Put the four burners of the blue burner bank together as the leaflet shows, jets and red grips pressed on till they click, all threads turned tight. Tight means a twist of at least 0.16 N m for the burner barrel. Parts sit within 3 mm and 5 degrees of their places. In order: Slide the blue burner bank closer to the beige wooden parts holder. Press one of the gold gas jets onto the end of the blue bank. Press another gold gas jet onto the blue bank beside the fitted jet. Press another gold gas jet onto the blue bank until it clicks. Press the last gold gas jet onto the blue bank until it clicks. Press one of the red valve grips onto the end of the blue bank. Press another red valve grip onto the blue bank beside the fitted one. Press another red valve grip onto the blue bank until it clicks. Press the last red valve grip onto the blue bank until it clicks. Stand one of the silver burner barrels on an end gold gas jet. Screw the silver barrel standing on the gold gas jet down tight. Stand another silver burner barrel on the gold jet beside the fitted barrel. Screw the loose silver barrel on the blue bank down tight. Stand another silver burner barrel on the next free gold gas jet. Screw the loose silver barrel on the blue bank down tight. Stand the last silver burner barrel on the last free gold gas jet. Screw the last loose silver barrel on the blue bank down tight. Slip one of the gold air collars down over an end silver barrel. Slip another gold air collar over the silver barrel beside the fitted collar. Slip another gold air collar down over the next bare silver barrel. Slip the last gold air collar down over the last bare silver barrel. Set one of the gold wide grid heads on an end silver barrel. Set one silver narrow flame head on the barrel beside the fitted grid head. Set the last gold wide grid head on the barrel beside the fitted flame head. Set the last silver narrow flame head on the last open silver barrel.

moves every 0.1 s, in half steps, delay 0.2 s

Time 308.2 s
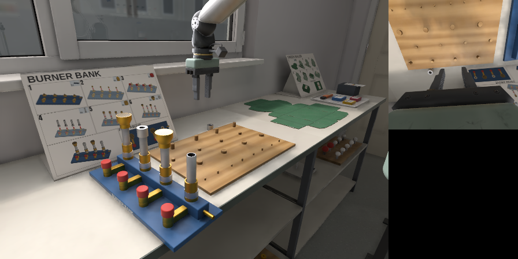C521 R509547452500600500426500433041e565452394

R526568592
R522580578
R517584558
R511580537
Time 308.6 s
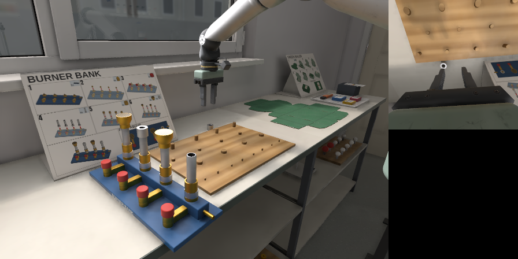C521 R516560474500600500426500433041e566471408

R506562517
R501542506
R498522501
hold
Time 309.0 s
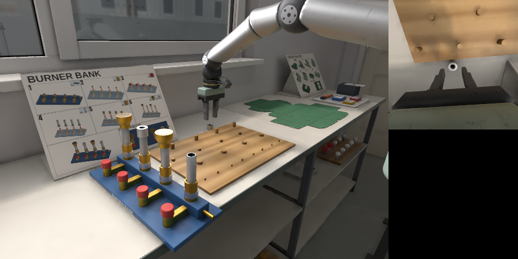C521 R518576481500600500426500433041e566483413

hold
hold
hold
R500500500
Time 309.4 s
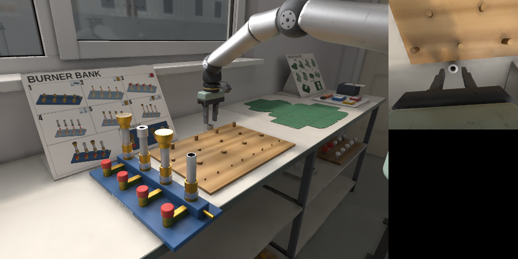C521 R518578481499600500426500433041e566483413

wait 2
R500510500
R502522499
R502528499
R501528502
R499522503
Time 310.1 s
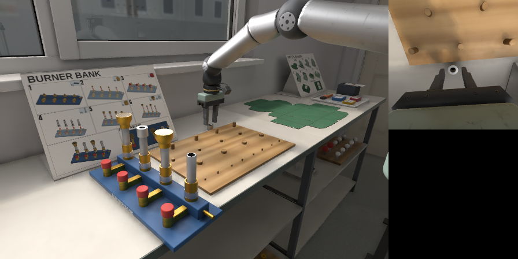C521 R518581481500600500426500433041e566486414

R500516500
R500508500
hold
R500500500
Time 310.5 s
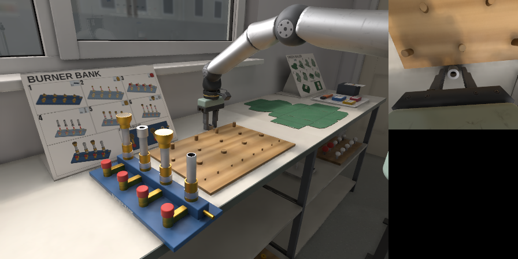C521 R518586481500600500426500433041e566489414

hold
hold
R500500500499500498460
hold
hold
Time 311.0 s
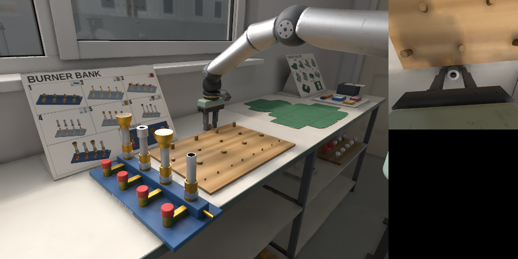C521 R518586481500600500426500433032e566489414

hold
R500498500
R500484500
R500464496
R497436479
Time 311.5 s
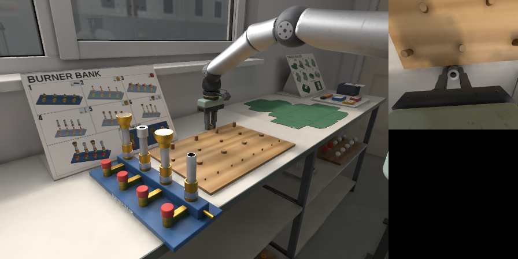C521 R518584481500600500426500433026e566488414

R494414459
R489412434
R488424415
R487436402
